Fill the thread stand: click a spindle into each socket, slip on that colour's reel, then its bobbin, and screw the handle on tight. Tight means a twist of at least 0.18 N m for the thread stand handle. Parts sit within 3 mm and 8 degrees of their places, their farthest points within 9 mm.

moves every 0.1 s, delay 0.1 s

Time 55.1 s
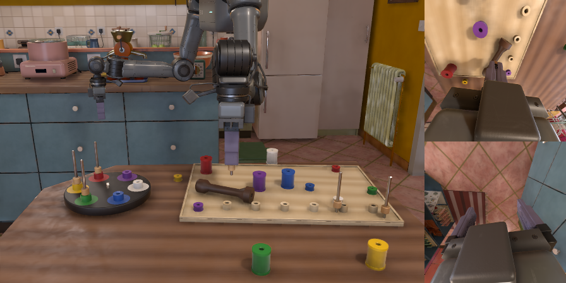C518 R381603660500600500472500596094e468556682 L505573445499600490490490401005e525551532

L450499514
L450500514500500502500
L450500515
L450500515501500501500
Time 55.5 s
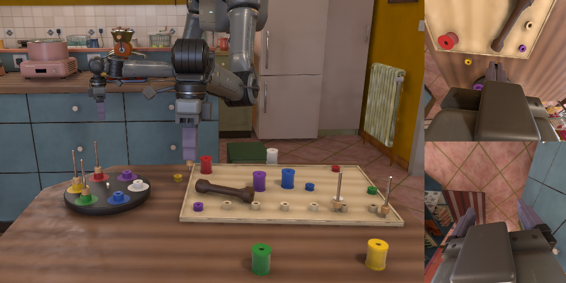C518 R381603660500600500472500596094e468556682 L482573451497599490490490401005e519551532

L450499514502500501500
L450500514502501501500
L452502515503501500500
L456504515504500499500
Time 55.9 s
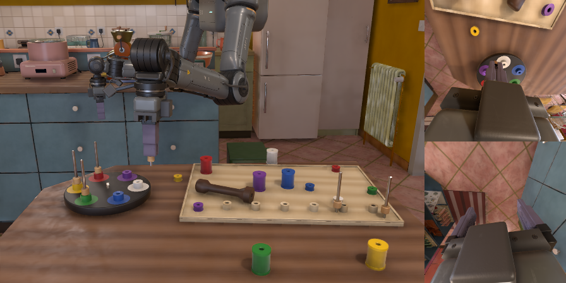C518 R381603660500600500472500596094e468556682 L460574458497600494489493401005e511549531

L467507511505500498500
L479510507505500498500
L491507503503500498500
L498502501
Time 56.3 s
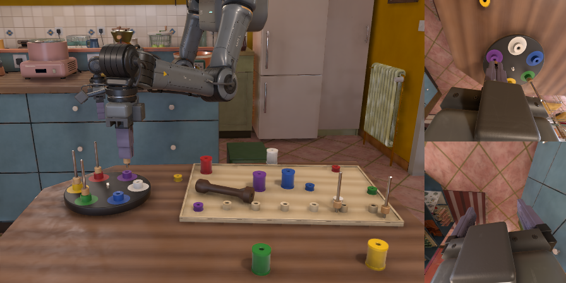C518 R381603660500600500472500596094e468556682 L450577462500600500489500401005e504547529

hold
hold
L500506501
L500511501
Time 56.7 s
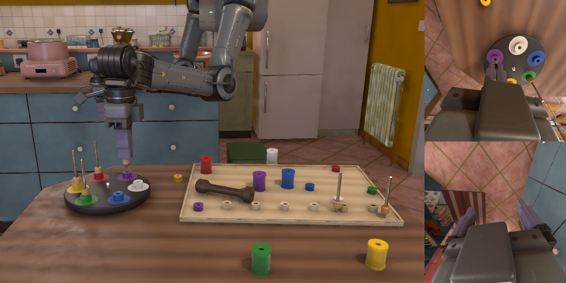C518 R381603660500600500472500596094e468556682 L450578462500600500489500401005e504546529

L501512501
L500511500500500501500
L501511500
L501507501500500499500
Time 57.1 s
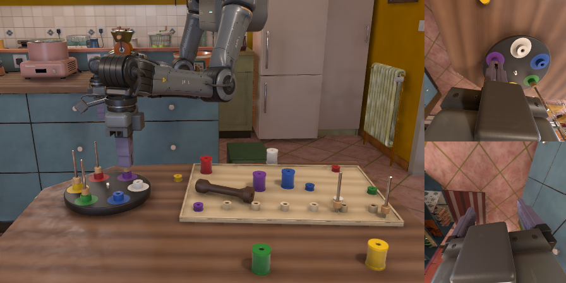C518 R381603660500600500472500596094e468556682 L450582462499600500489500401005e504547531

L501507502
hold
L502507502501500500500
hold
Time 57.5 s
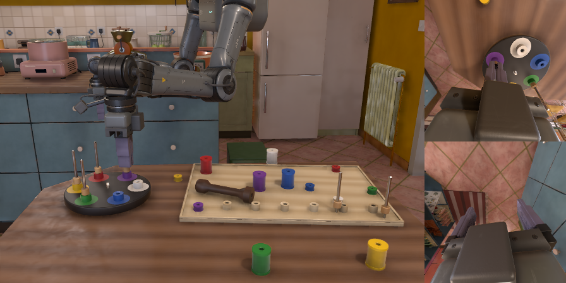C518 R381603660500600500472500596094e468556682 L450582462500600500490500401005e504547530

hold
L503512503
L504516505501500499500
L504519506
L505522507502500498500
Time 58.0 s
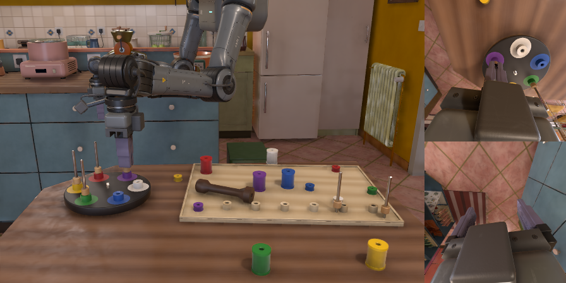C518 R380603659500600500472500596094e468556682 L450582462500600501490501401005e504547531

L505523507
hold
L504516504501500499500
L502508502500500500500
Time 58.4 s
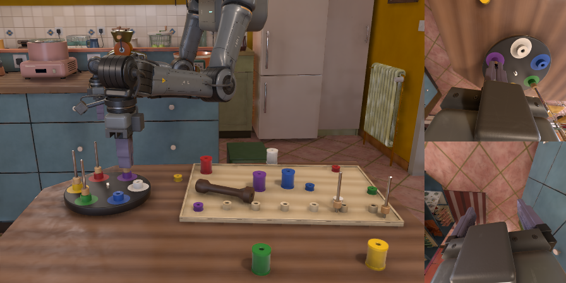C518 R380603659500600500472500596094e468556682 L450582462500600501490501401005e504547531

L501502500
L500497499499500500500
L499496498
hold
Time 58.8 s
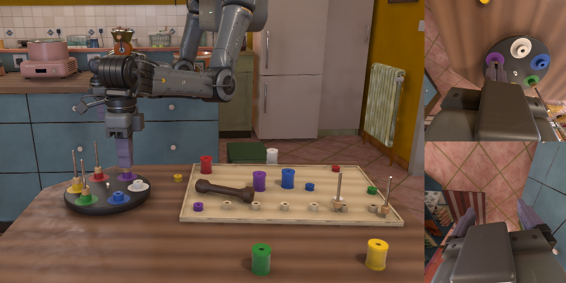C518 R381603660500600500472500596094e468556682 L450582462500600500490500401005e503547530

hold
hold
L500498499500500500515
L500500500
hold
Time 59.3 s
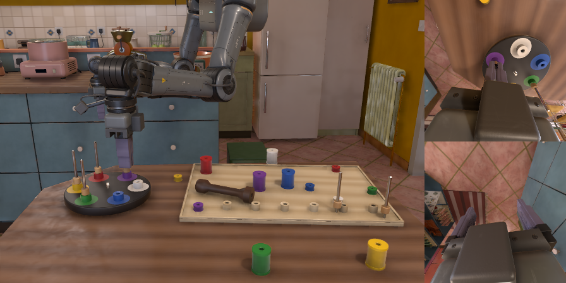C518 R381603660500600500472500596094e468556682 L450582462500600500490500401005e503547530

hold
hold
hold
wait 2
L500489500
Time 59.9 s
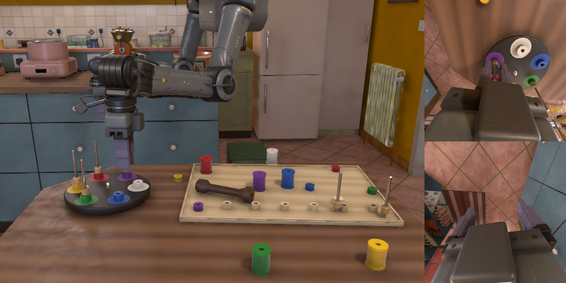C518 R381603660500600500472500596094e468556682 L450582462500600500490500401020e504547530

L500475500499500501500
L499460498494500504500
L500452496489500507500
L509453493487500508500e513504501
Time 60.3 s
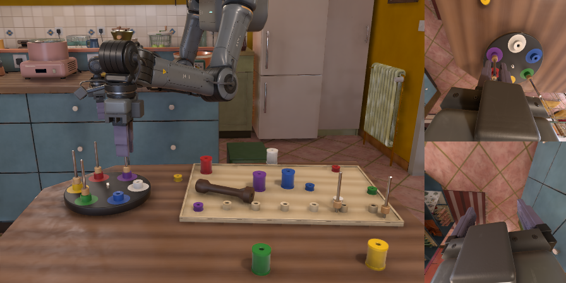C518 R381603660500600500472500596094e468556682 L449569461496600493490493401020e507547528

L521460489487500508500
L536477485487500506500
L547495481487499504500
L552505481491499500500
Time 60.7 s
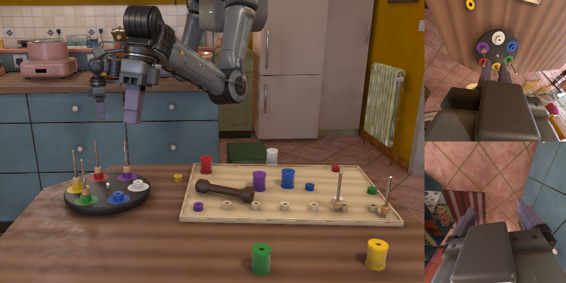C518 R381603660500600500472500596094e468556682 L458555457486596476491474404020e513549530

L553506482497499497500
L552505482499499496500
L552505482500499495500
L553506484501499495500
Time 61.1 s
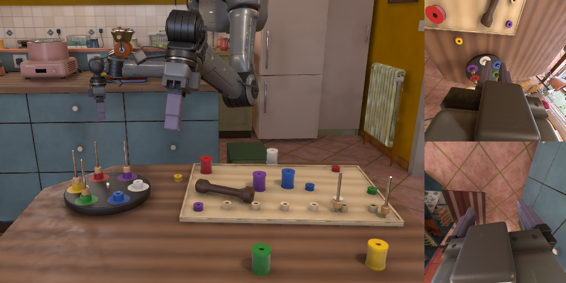C518 R381603660500600500472500596094e468556682 L484557447489594468492467406020e523552534

L553505484502500495500
L553505484503500495500
L553505484504499495500
L553505484505499496500
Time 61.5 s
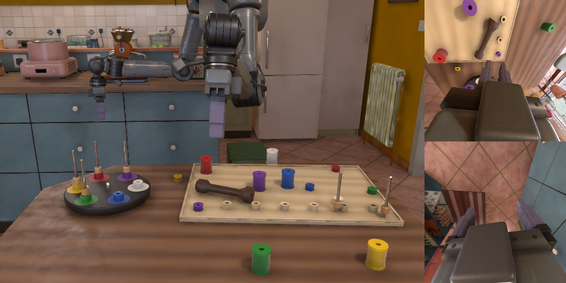C518 R381603660500600500472500596094e468556682 L505559441495595471490470405020e527551533

L553505484506499497500
L552505485507500497500
L551505485508500497500
L552505485508500498500
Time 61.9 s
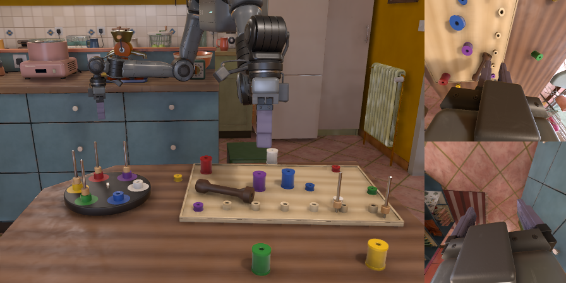C518 R381603660500600500472500596094e468556682 L529561434500598480489480403020e531547526

L552505486509500499500
L550505486509499500500
L546506487508500501500
L534510490506500501500
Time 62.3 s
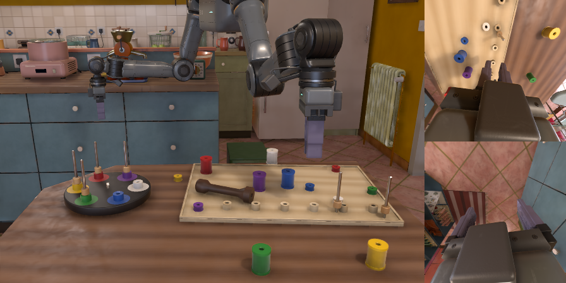C518 R381603660500600500472500596094e468556682 L554564426501600495490495401020e539536512

L520514494504500500500
L509510498
L502503500
hold
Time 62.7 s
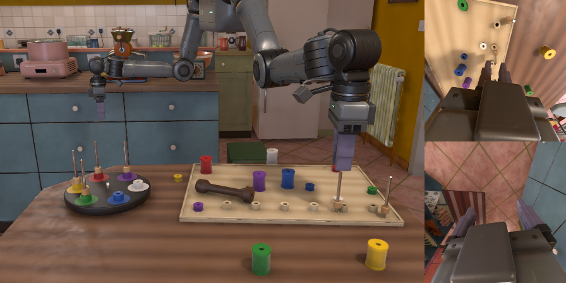C518 R381603660500600500472500596094e468556682 L562568424500600500489500401020e541533509

hold
L500509500
L500519500
L499527500
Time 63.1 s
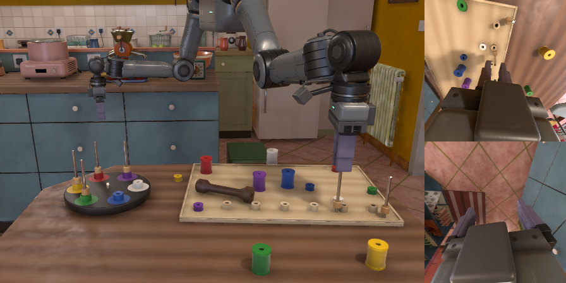C518 R381603660500600500472500596094e468556682 L562570424500600500489500401020e541533510

L500529500
L500527500
L500523500500500500480
L500515500
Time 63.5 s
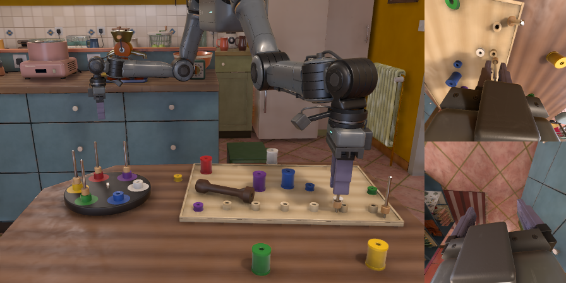C518 R381603660500600500472500596094e468556682 L562582424500600500489500401020e540535511

L500507500
hold
hold
hold
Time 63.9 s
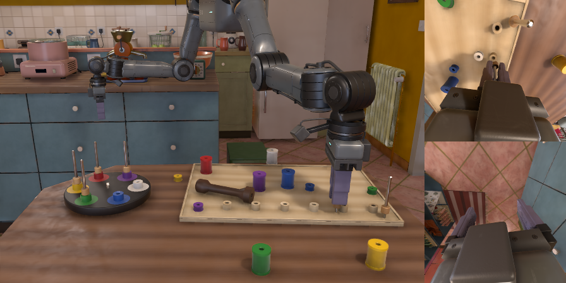C518 R381603660500600500472500596094e468556682 L562586424500600500489500401005e539535511

hold
hold
hold
L498489500
L493479500
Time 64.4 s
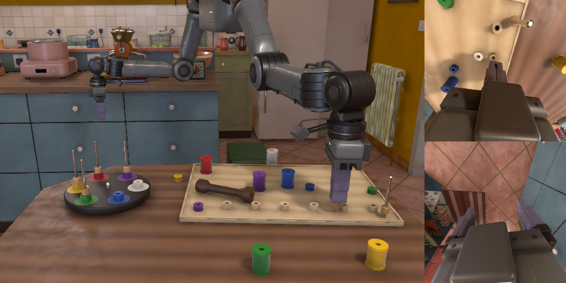C518 R381603660500600500472500596094e468556682 L562584424500600500489500401005e539535511

L477479501
L459484503
L449491505
L447497505
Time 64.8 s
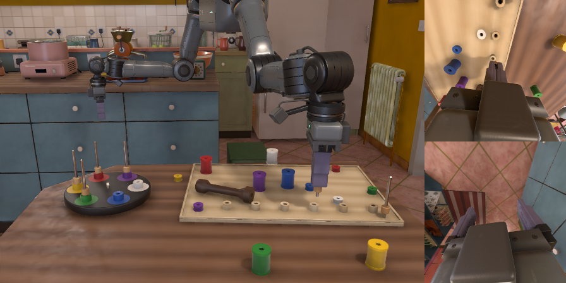C518 R381603660500600500472500596094e468556682 L549577425500600500489500401005e536537512

L448499504
L448499503
L447499503
L446500504
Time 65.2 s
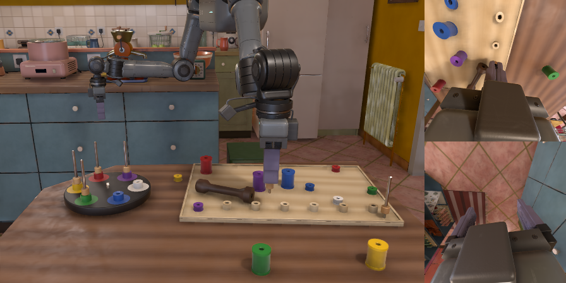C518 R381603660500600500472500596094e468556682 L526577427500600500489500401005e529540515

L447500504
L448499504
L447499504
L447500504
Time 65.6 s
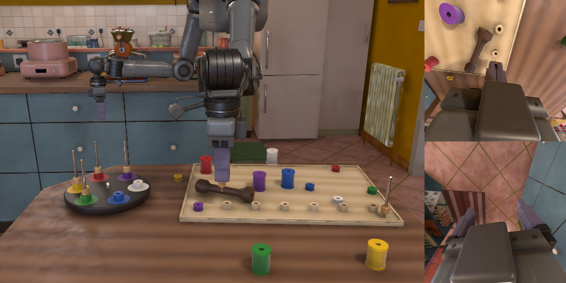C518 R381603660500600500472500596094e468556682 L502576429500600500489500401005e520540515

L447500504
L447499504
L447499503
L448499503
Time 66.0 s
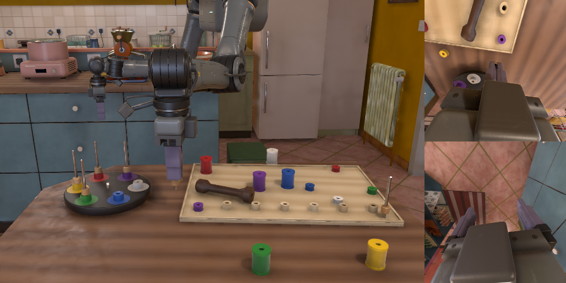C518 R381603660500600500472500596094e468556682 L475576431501600500489500401005e506536513

L449500504
L451501504
L461501503
L473502502
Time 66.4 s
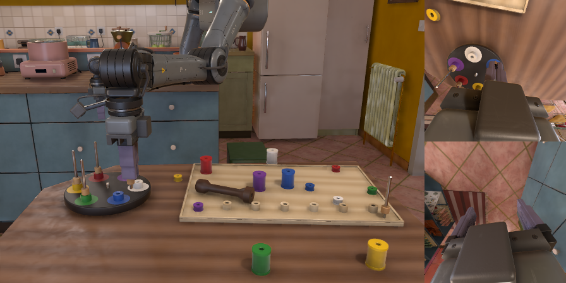C518 R381603660500600500472500596094e468556682 L456576433500600500489500401005e497531512

L487502501
hold
hold
hold
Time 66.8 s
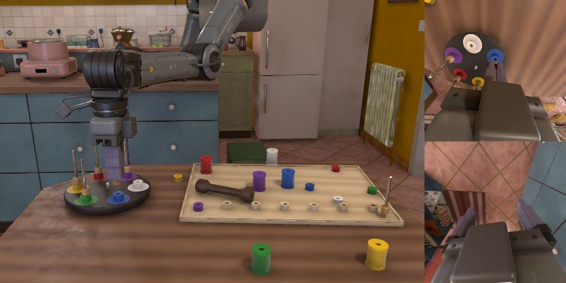C518 R381603660500600500472500596094e468556682 L451577433500600500489500401005e492528512

hold
L500505501
L501511501
L501513500e502505504
L500511499e502504503
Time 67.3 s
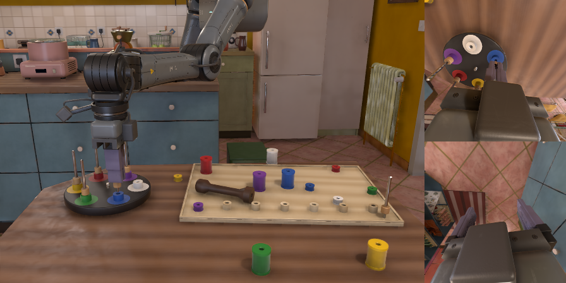C518 R381603660500600500472500596094e468556682 L451580433500600500489500401005e493529513

L500510501e500502502
L501507502e499501502
L501508503e500502502
hold
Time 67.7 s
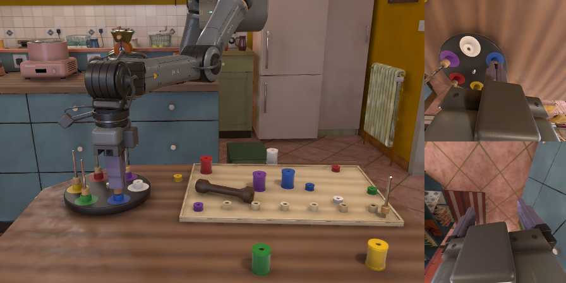C518 R381603659500600500472500596094e468556682 L451582433500600500489500401005e493530513

hold
hold
L502513505501500499500
L503518507
L504521508502500499500
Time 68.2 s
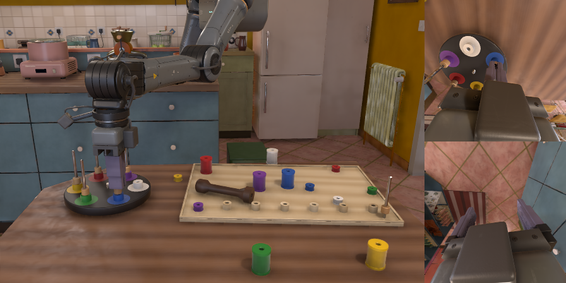C518 R380603659500600500472500596094e468556682 L451582433500600500490500401005e493530513

L504524510
L505526510
L504524510
L503517507
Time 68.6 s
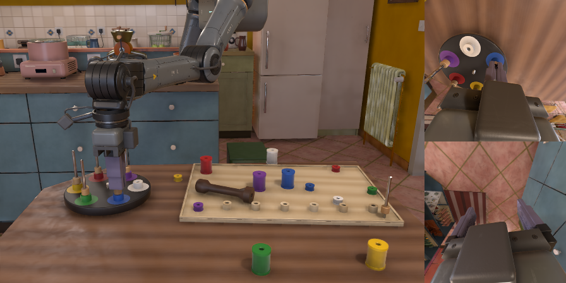C518 R380603659500600500472500596094e468556682 L451582433500600500490500401005e493530514

L502509503500500500500
L500502500
L499496498499500500500
L499495497
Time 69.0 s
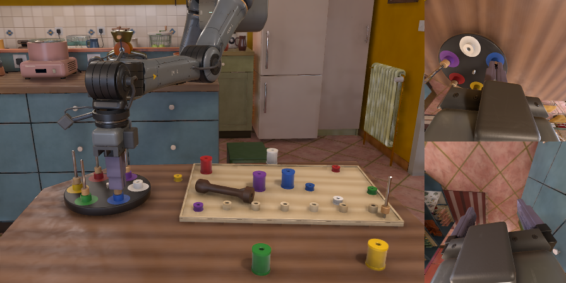C518 R381603660500600500472500596094e468556682 L451582433500600500490500401005e493529513

hold
hold
hold
L500497499500500501515
L500499500500500500500
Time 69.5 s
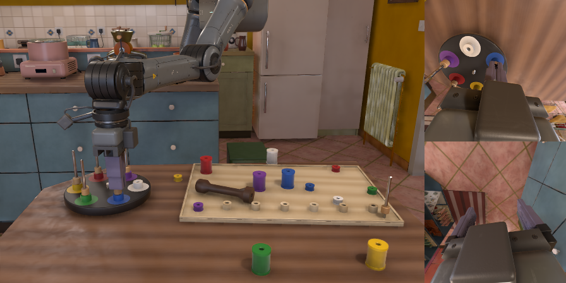C518 R381603660500600500472500596094e468556682 L451582433500600500490500401005e492529513

L500500500
hold
hold
hold
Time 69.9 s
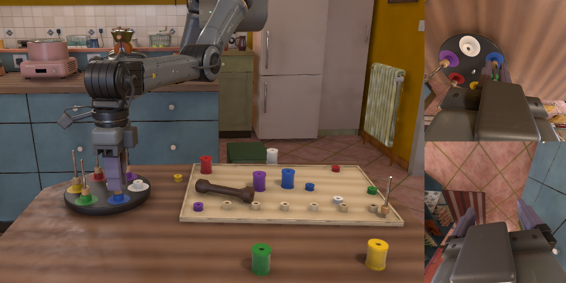C518 R381603660500600500472500596094e468556682 L451582433500600500490500401020e493529513

hold
hold
hold
L500489500
L500475500
